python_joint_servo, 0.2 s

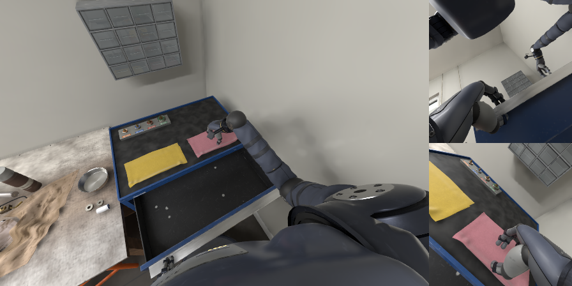R joints 20 21 -17 106 25 -80 7, 552 -185 1019, 0 0 -100, 95 30 0, 33, tips 15 23 125, 24 71 126, 6 71 125, -10 40 66, -22 39 60. L joints -20 30 -81 78 -127 -104 131, 157 123 916, 96 -12 -27, -27 3 -96, 19, tips 15 -32 124, 23 -66 126, 6 -66 125, -10 -42 56, -22 -41 51. Torso joints 872. Base. Head -20 52. Camera 121 -26 1577, 58 -21 -79, -34 -94 0
right.servo_j([0.348, 0.373, -0.304, 1.851, 0.428, -1.401, 0.114])
right.gripper.move(0.033)
right.move_thumb(0.015, 0.023, 0.125)
right.move_index(0.024, 0.071, 0.126)
right.move_middle(0.006, 0.071, 0.125)
right.move_ring(-0.010, 0.040, 0.066)
right.move_little(-0.022, 0.039, 0.060)
left.servo_j([-0.344, 0.531, -1.406, 1.357, -2.218, -1.813, 2.295])
left.gripper.move(0.019)
left.move_thumb(0.015, -0.032, 0.124)
left.move_index(0.023, -0.066, 0.126)
left.move_middle(0.006, -0.066, 0.125)
left.move_ring(-0.010, -0.042, 0.056)
left.move_little(-0.022, -0.041, 0.051)
torso.move(0.872)
base.move(0.000, 0.000, 0.000)
head.move(-0.349, 0.906)

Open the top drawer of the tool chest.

right.servo_j([0.340, 0.412, -0.267, 1.839, 0.479, -1.384, 0.080])
right.gripper.move(0.034)
right.move_ring(-0.010, 0.040, 0.065)
right.move_little(-0.021, 0.039, 0.060)
left.servo_j([-0.347, 0.532, -1.406, 1.357, -2.210, -1.809, 2.297])
left.gripper.move(0.021)
left.move_thumb(0.015, -0.030, 0.124)
left.move_index(0.023, -0.068, 0.126)
left.move_middle(0.006, -0.068, 0.125)
left.move_ring(-0.011, -0.042, 0.056)
left.move_little(-0.021, -0.041, 0.051)
